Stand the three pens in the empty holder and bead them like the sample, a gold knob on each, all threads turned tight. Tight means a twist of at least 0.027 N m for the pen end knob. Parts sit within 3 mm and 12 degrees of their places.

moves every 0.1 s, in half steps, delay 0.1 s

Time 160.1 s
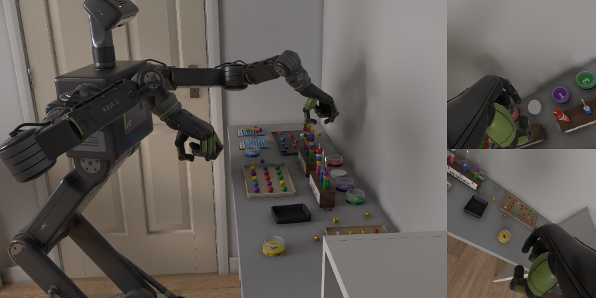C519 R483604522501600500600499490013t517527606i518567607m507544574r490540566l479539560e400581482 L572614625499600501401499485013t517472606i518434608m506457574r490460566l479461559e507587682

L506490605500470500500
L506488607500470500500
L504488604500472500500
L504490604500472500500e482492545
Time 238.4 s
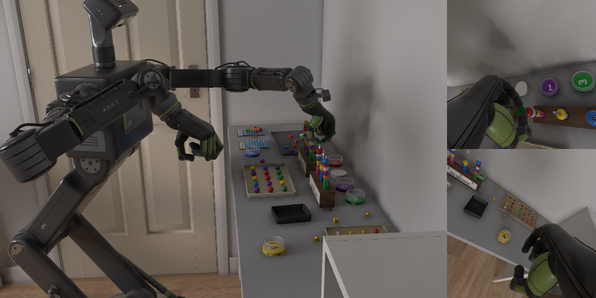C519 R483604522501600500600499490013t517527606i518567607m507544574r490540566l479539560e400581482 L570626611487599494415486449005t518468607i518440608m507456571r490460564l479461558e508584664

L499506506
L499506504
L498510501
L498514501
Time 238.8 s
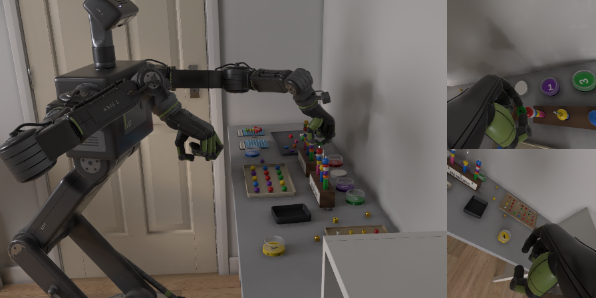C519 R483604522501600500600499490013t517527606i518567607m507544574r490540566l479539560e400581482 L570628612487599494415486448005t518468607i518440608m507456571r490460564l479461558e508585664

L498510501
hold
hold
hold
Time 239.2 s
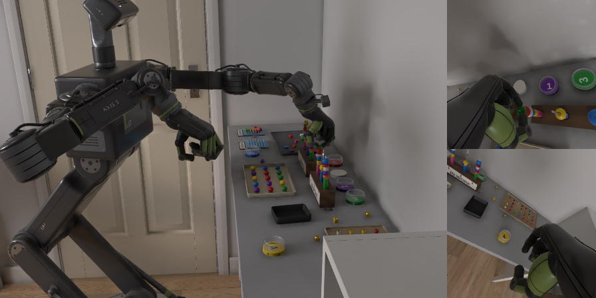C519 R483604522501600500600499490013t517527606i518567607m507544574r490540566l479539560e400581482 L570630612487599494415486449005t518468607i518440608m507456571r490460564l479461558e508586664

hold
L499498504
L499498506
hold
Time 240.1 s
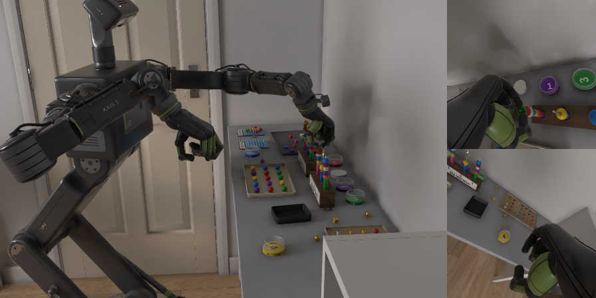C519 R483604522501600500600499490013t517527606i518567607m507544574r490540566l479539560e400581482 L570630612487599494415486449005t518468606i518440608m507456571r490460564l479461558e508586665

Li500496500
Lt500502500i499496500
Lm500500502r500500501l500500501
Lr500500502
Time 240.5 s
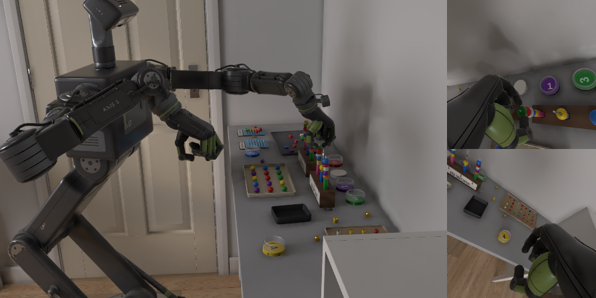C519 R483604522501600500600499490013t517527606i518567607m507544574r490540566l479539560e400581482 L570630612487599494415486448011t518472607i518436608m507456571r490460564l479461558e508586665

L500494502m499500502l500500501
L500482502l500500501
L497466503m500500501
L496450507500504500500m500500501
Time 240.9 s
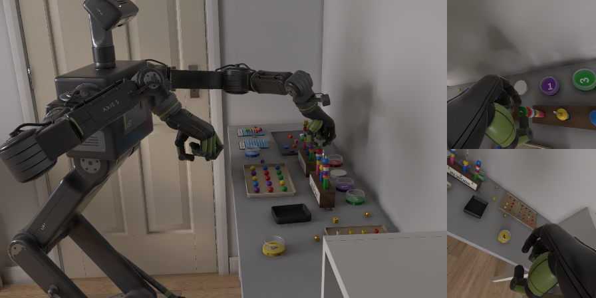C519 R483604522501600500600499490013t517527606i518567607m507544574r490540566l479539560e400581482 L570629612487599494415486449012t518472607i517435608m506456573r490460566l478461559e508585665

L493444511500510500500e503470513
L485462519500522498500e499480537
L476486529500534498500
L469502540500546498500
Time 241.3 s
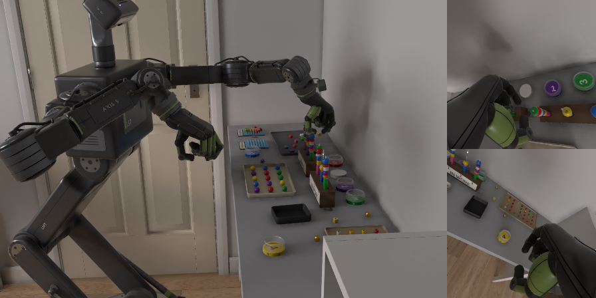C519 R483604522501600500600499490013t517527606i518567607m507544574r490540566l479539560e400581482 L568619614488599495411487456012t518472607i517435608m506457574r490460566l478461559e508580669

L463502546499554498500
L461506548499560498500
L461506548499560496500
L461506548499560498500e464512590
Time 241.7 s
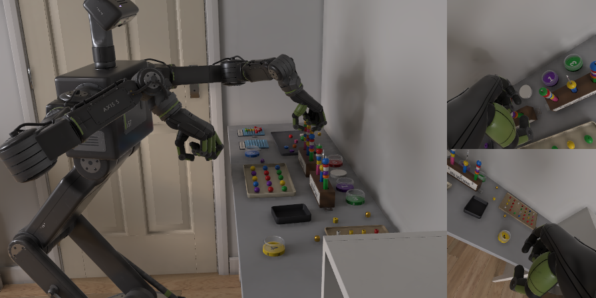C519 R483604523501600500600499490013t517527606i518567607m507544574r490540566l479539560e400581482 L561620624489599500401489494012t518472607i517435608m506457574r490460566l478461559e505584689

L461506548499560498500e463504581
L461506548497558497500
L461508548497558497500
L463506548497560497500
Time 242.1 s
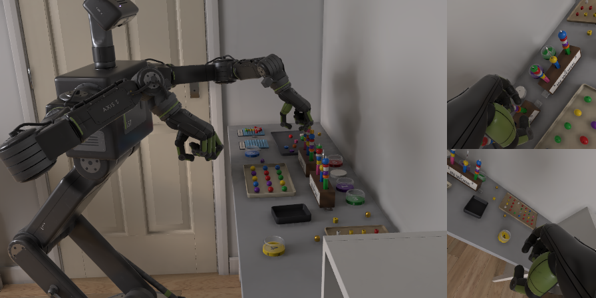C519 R483604522501600500600500490013t517527606i518567607m507544574r490540566l479539560e400581482 L553622634493600504408492539012t518472607i517435608m506457574r490460566l478461559e497586708

L461506548497560497500
L461506548497560497500
L462506550499560498500
L463506548498560500500
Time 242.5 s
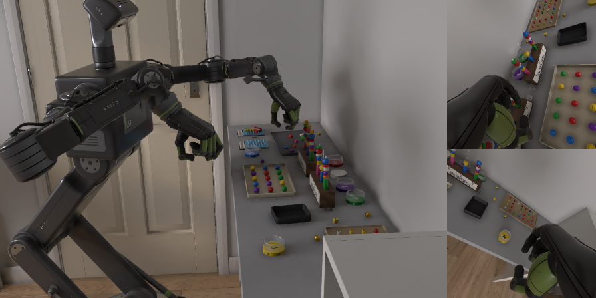C519 R483604523501600500600499490013t517527606i518567607m507544574r490540566l479539560e400581482 L545624645497600504435495576012t518472607i517435608m506457574r490460566l478461559e487588721

L463506548496560499500
L463508548496560499500
L461508548496560499500
L461506546496560499500
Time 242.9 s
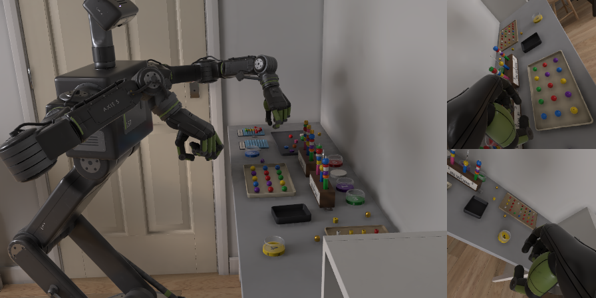C519 R483604523501600500600499490013t517527606i518567607m507544574r490540566l479539560e400581482 L537626655499600503475497597012t518472607i517435608m506457574r490460566l478461559e479589728

L463506546498558500500
L470504538498548500500e495496505
L476504529498536501500
L486500515500520502500
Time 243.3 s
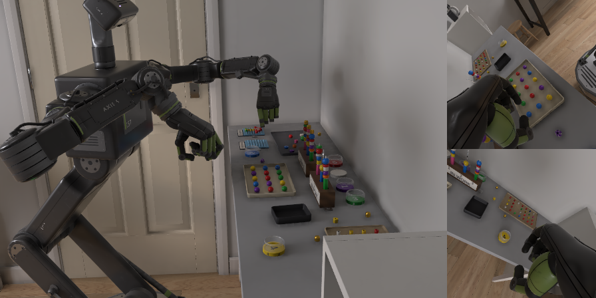C519 R483604523501600500600500490013t517527606i518567607m507544574r490540566l479539560e400581482 L530627665501600500517500599012t518472607i517435608m506457574r490460566l478461559e476589730

hold
hold
hold
hold
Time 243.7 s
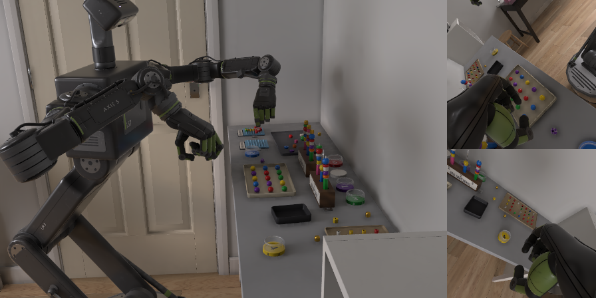C519 R483604523501600500600499490013t517527606i518567607m507544574r490540566l479539560e400581482 L528628667500600500526500597012t518472607i517435608m506457574r490460566l478461559e477589730

hold
hold
L498500500
hold
L498498500
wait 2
B502504500
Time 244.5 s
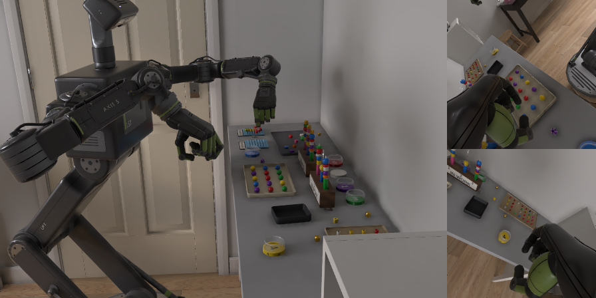C519 R483604523501600500600499490013t517527606i518567607m507544574r490540566l479539560e400581482 L528628667500600500526500597012t518472607i517435608m506457574r490460566l478461559e477589730

B507515501
B514529501
B519540502
B521544502
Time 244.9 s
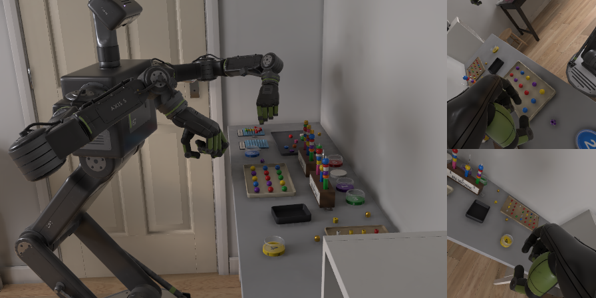C519 R488604529501600501600499490013t517527606i518567607m507544574r490540566l479539560e405581487 L533627673500600500525500597012t518472607i517435608m506457574r490460566l478461559e481589736

B519541502
B514530501
B507515500
hold
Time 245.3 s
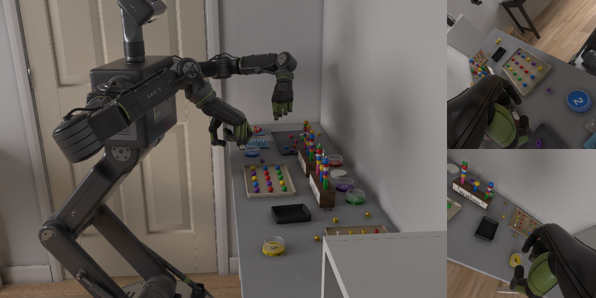C519 R502604546500600499600500491013t517527606i518567607m507544574r490540566l479539560e418581502 L546629690499600499525501597012t518472607i517435608m506457574r490460566l478461559e493589751

hold
hold
L505504505500500500500
hold
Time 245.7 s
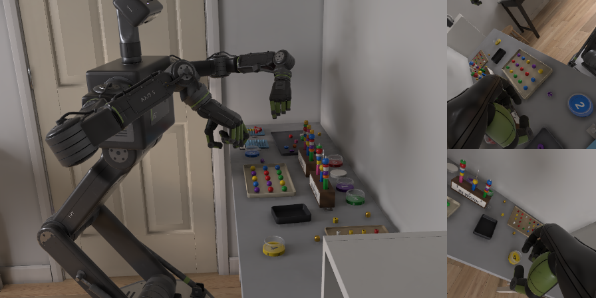C519 R499604543501600501600499491013t517527606i518567607m507544574r490540566l479539560e417581502 L544627687500600500525500597012t518472607i517435608m506457574r490460566l478461559e493589752

hold
hold
hold
L504510501500512500500
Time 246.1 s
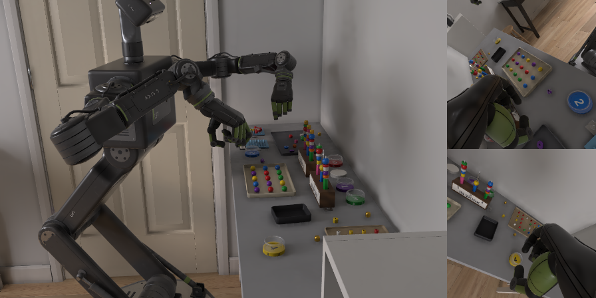C519 R501604544500600500600500491013t517527606i518567607m507544574r490540566l479539560e418581503 L545628688500600500525500597012t518472607i517435608m506457574r490460566l478461559e493589752

L513524505500524500500
L518534509500532500500
L522536510500536498500
L522538510500536498500
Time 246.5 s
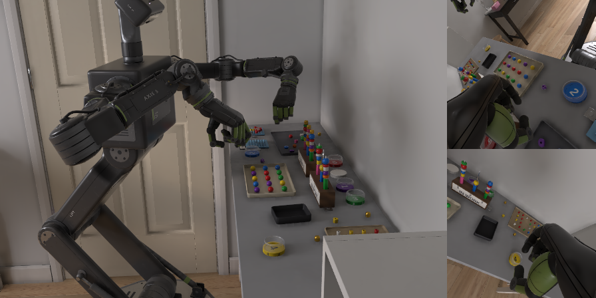C519 R501604544501600500600499491013t517527606i518567607m507544574r490540566l479539560e418581503 L548634690500600500543500590012t518472607i517435608m506457574r490460566l478461559e498592748

L520538509500536500500
L518536509500536500500
L520536509502536499500
L520536511502536499500
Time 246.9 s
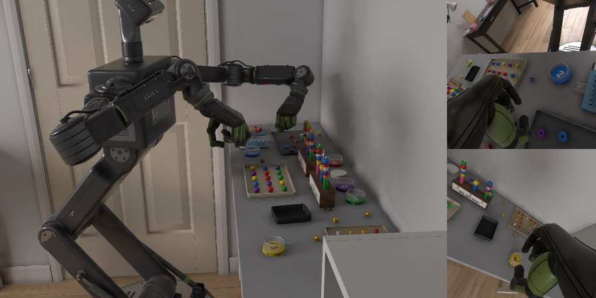C519 R501604544501600500600499491013t517527606i518567607m507544574r490540566l479539560e418581503 L554642692500600500566501575012t518472607i517435608m506457574r490460566l478461559e505596739

L520536509500536498500
L518532509500532498500
L514526508500526498500
L507512504500516500500
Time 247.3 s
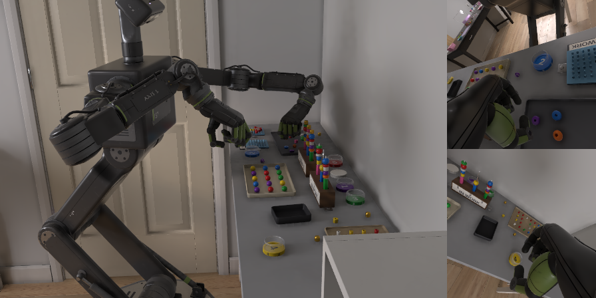C519 R501604544501600500600499491013t517527606i518567607m507544574r490540566l479539560e418581503 L558650694500600500583500556012t518472607i517435608m506457574r490460566l478461559e511598730

hold
L498498501
hold
L498500501
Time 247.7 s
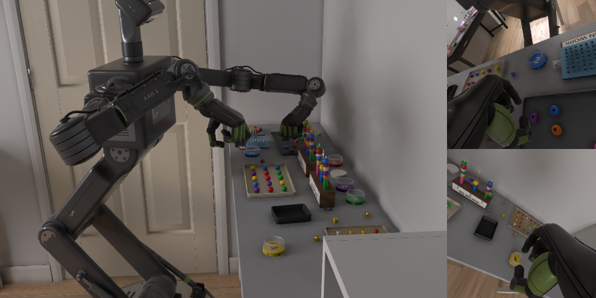C519 R500604544501600500600499491013t517527606i518567607m507544574r490540566l479539560e418581503 L559652694500600500586500552012t518472607i517435608m506457574r490460566l478461559e513599727

L501514502
L503530503
L501540502500500498500e502510492
L501542502e504508491
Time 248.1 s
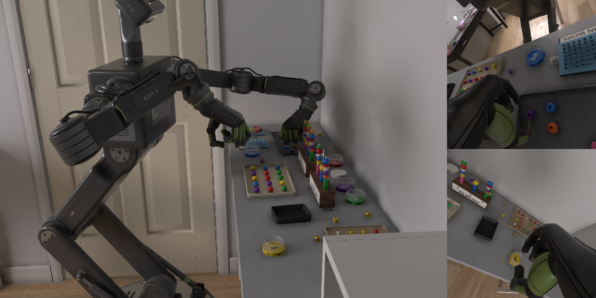C519 R500604544501600500600499491013t517527606i518567607m507544574r490540566l479539560e418581503 L560656694500600500585500552012t518472607i517435608m506457574r490460566l478461559e513600726

L500532502
L498522500
hold
hold
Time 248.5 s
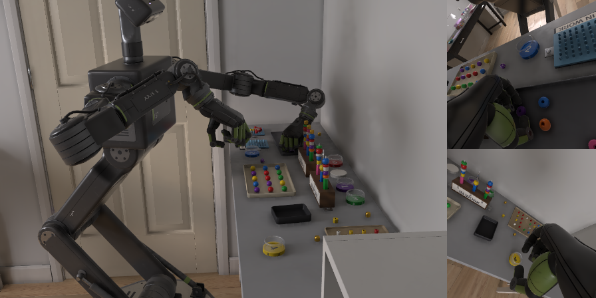C519 R501604544501600500600499491013t517527606i518567607m507544574r490540566l479539560e418581503 L560663694500600500585500552012t518472607i517435608m506457574r490460566l478461559e513602725

Lt500495500i501505500
hold
Li501505500
Li500505500
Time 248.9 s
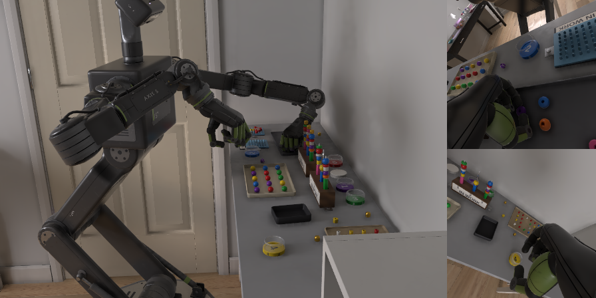C519 R500604544501600500600499491013t517527606i518567607m507544574r490540566l479539560e418581503 L560663694501600500585499552006t518468607i518439608m506457574r490460566l478461559e513602725

Lt500502499i500502499
Lm500500499r500500499l501500499
Li500500499m500500498r500500498
Lt500498499i500502499l500500498
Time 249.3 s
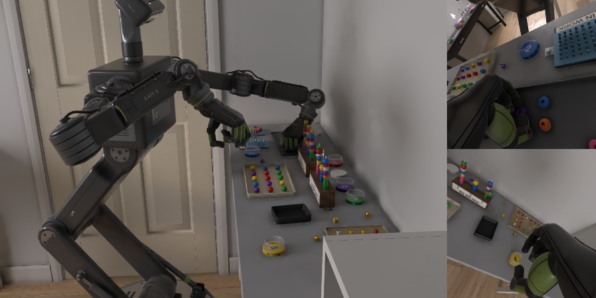C519 R500604544501600500600499491013t517527606i518567607m507544574r490540566l479539560e418581503 L560663694501600500585499552007t518470606i518440608m506457573r490460565l479461559e513602725

Lt500498500l500500499
Lm500500499
hold
Lr500499499
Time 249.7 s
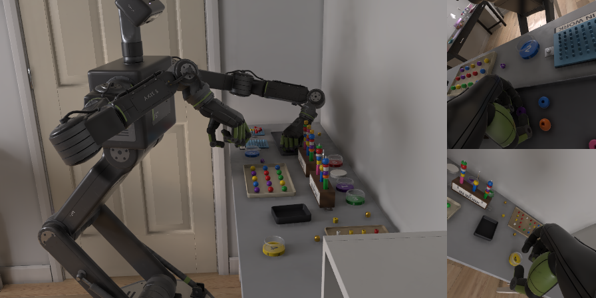C519 R500604544501600500600499491013t517527606i518567607m507544574r490540566l479539560e418581503 L560663694501600500585499552006t518469607i518440608m506456572r490460564l479461558e513602725

L498490501
L498476501
L500458500
L500440500500498500500
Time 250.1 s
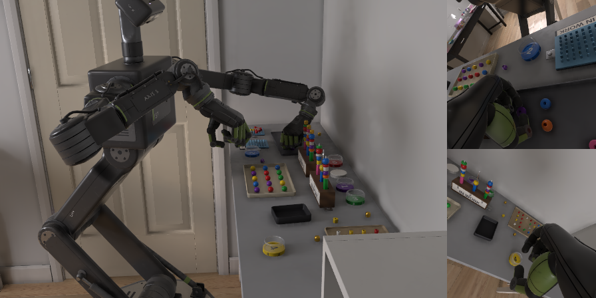C519 R501604544501600500600500491013t517527606i518567607m507544574r490540566l479539560e418581503 L560660694501600500585499552006t518469607i518440608m506456571r490459563l479461558e513601725

L498418500500492500500
L498404500500484500500
L498398500500476500500
L499398498500470500500e492462523
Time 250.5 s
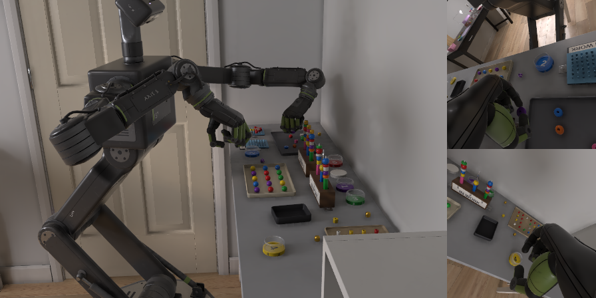C519 R500604544501600500600499491013t517527606i518567607m507544574r490540566l479539560e418581503 L560641694501600500581499559006t518469607i518440608m506456571r490459563l479461558e513596729

L499404489500466500500e491464520
L501412480500464500500e492468514
L502428468500464500500
L503438455500464500500
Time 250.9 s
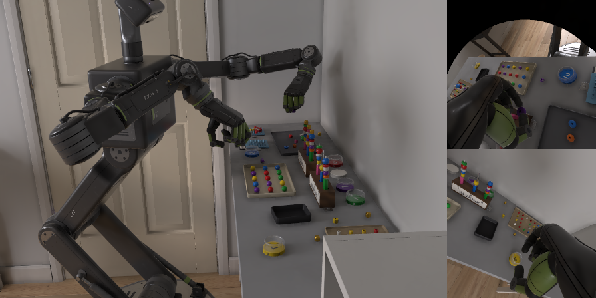C519 R500604544501600500600499491013t517527606i518567607m507544574r490540566l479539560e418581503 L560621691501600501562498578006t518469607i518440608m506456571r490459563l479461558e511588734

L506454437498466500500
L507470423498466500500
L508486411500464500500
L509494401500464500500
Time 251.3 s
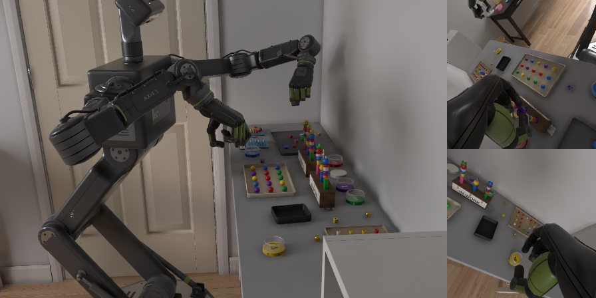C519 R500604544501600500600500491013t517527606i518567607m507544574r490540566l479539560e418581503 L562613676501600501539498592006t518469607i518440608m506456571r490459563l479461558e512585732

L510498397500466500500e518494470
L508500397500466500500
L510498397500464498500
L509500399500464498500
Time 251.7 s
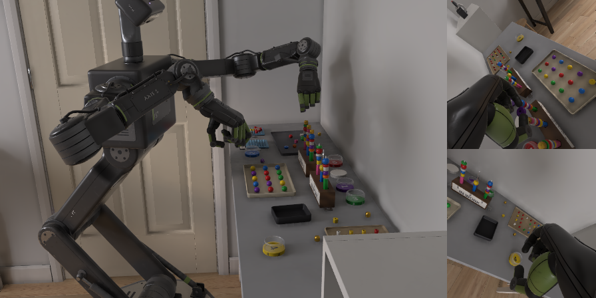C519 R501604544501600500600499491013t517527606i518567607m507544574r490540566l479539560e418581503 L564613653500600502514498599006t518469607i518440608m506456571r490459563l479461558e516585725

L510500397500466498500
L510502397500466500500
L510504397500464500500
L510510397500464498500e519486433
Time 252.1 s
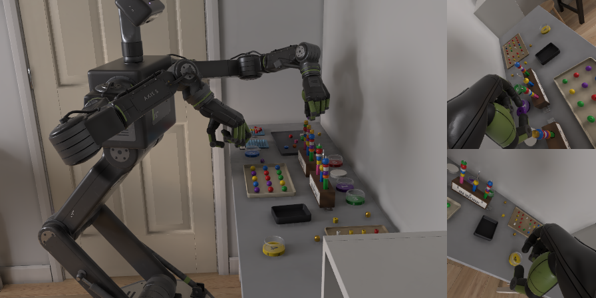C519 R500604544501600500600499491013t517527606i518567607m507544574r490540566l479539560e418581503 L566613630500600503487497599006t518469607i518440608m506456571r490459563l479461558e521584713

L509514399500464498500e516486430
L510518404500464498500e514492423
L510520412500468498500e507494425
L509520426500472498500
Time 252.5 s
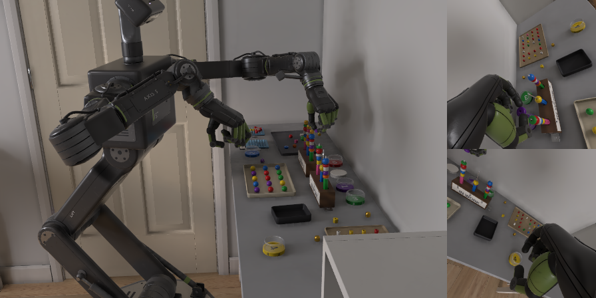C519 R500604544501600500600499491013t517527606i518567607m507544574r490540566l479539560e418581503 L568617607500600504461496592006t518469607i518440608m506456571r490459563l479461558e525581696

L506516446500478500500
L503510466500486500500
L501504488
L500500500499498498500
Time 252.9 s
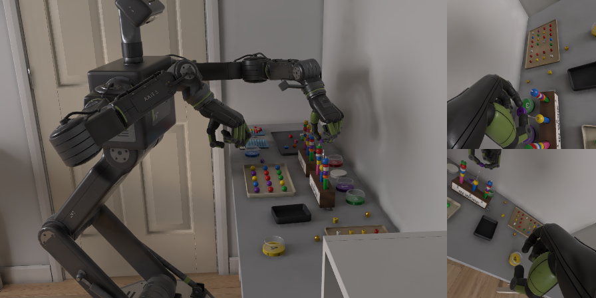C519 R500604544501600500600499491013t517527606i518567607m507544574r490540566l479539560e418581503 L569620596499600504448496586006t518469607i518440608m506456571r490459563l479461558e525581684

L499498504
L497498503500500500500
hold
L500498502
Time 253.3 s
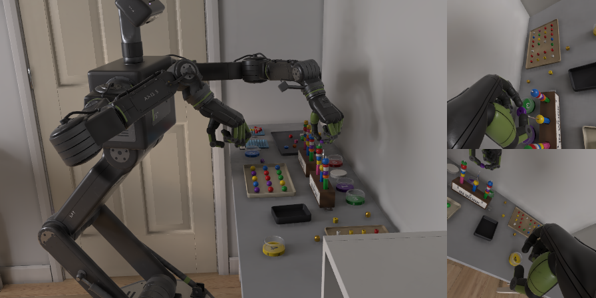C519 R500604544501600500600499491013t517527606i518567607m507544574r490540566l479539560e418581503 L569620596499600504448496585006t518469607i518440608m506456571r490459563l479461558e525581684

L499508504
L498516508
L498518508
L497514503
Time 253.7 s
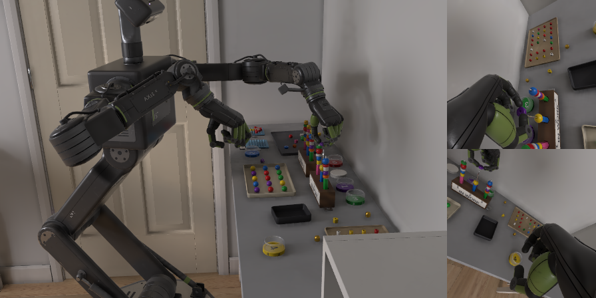C519 R500604544501600500600499491013t517527606i518567607m507544574r490540566l479539560e418581503 L569623597499600504448496585006t518469607i518440608m506456571r490459563l479461558e525582684

L498512501500500498500
L500508502
L501506502
L503506503
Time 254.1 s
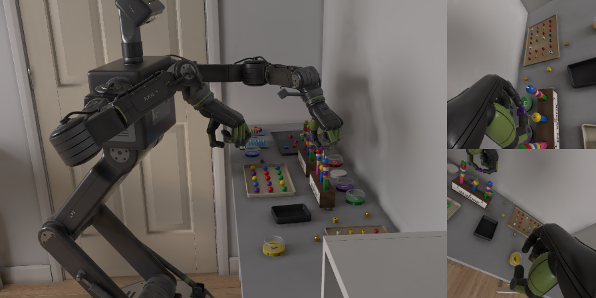C519 R500604544501600500600499491013t517527606i518567607m507544574r490540566l479539560e418581503 L570626597500600504448496585006t518469607i518440608m506456571r490459563l479461558e525584685

L501506502
L500506502
L498512501
L495520503
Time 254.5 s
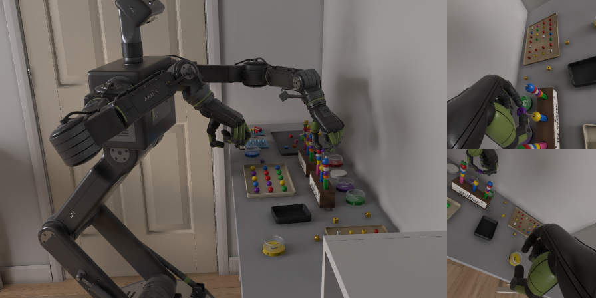C519 R500604544501600500600499491013t517527606i518567607m507544574r490540566l479539560e418581503 L570628597500600504448497585006t518469607i518440608m506456571r490459563l479461558e525585684

L495522503
L497520503
hold
hold
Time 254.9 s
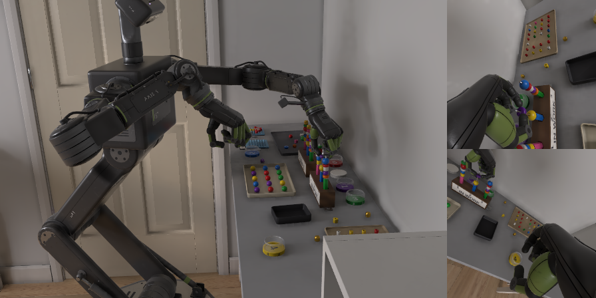C519 R500604544501600500600499491013t517527606i518567607m507544574r490540566l479539560e418581503 L570633597500600504448496585006t518469607i518440608m506456571r490459563l479461558e525587685

hold
hold
hold
L499498504
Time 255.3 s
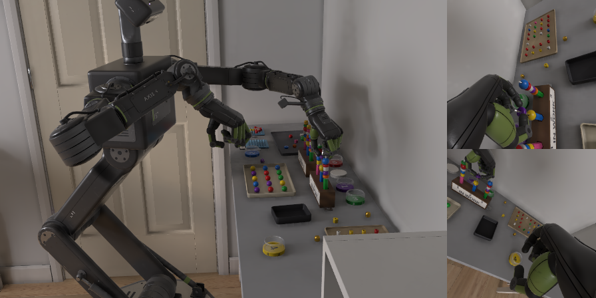C519 R500604544501600500600499491013t517527606i518567607m507544574r490540566l479539560e418581503 L570633597500600504448496585006t518469607i518440608m506456571r490459563l479461558e525588685

hold
hold
hold
Li500502500
Li500501500
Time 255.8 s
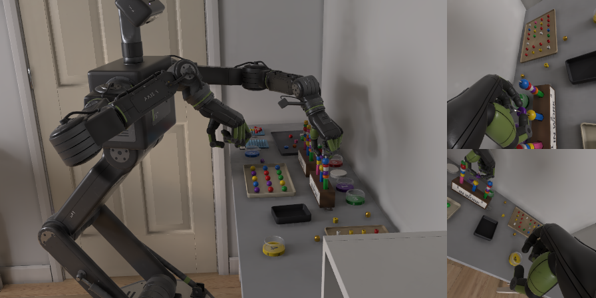C519 R500604544501600500600499491013t517527606i518567607m507544574r490540566l479539560e418581503 L570633597500600504448496585006t518469607i518440608m506456571r490459563l479461558e525588685

Lt500501500i500499500
Lt500503501i500497500
Lt500505502i500496500
Lt500502500i499496500m500500501r500500501l500500501
